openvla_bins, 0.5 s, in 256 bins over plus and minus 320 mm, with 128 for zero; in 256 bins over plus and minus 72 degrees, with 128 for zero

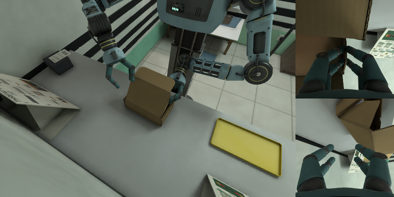R -98 -71 588, 34 87 35, 88 -42 20, 49, tips 19 -33 131, 19 32 131, -19 33 131, -19 -33 131. L 97 3 645, -41 84 -35, 91 37 -17, 0, tips 18 8 130, 19 -5 130, -19 -7 131, -19 6 130. Base. Camera 653, -1 -57 -82

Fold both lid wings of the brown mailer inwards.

166 131 124 165 99 93 114 128 128 128 128 128 128 128 128 128 128 128 128 128 128 128 128 128 128 0 128 128 128 128 128 128 128 128 128 128 128 128 128 128 128
